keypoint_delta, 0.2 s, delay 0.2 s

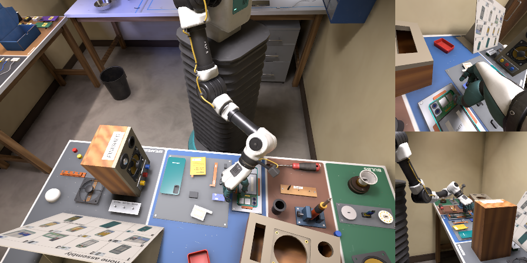R 65 808 288, 4 96 -28, -91 -8 -40, 26, tips 15 18 125, 15 74 125, 6 44 74, -10 40 66, -21 39 60. Base. Camera 867, -7 81 59, 100 9 0

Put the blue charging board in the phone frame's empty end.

R453509515483499484484506529t500501500i500500500m500500500r500499499l500500500 B500500500
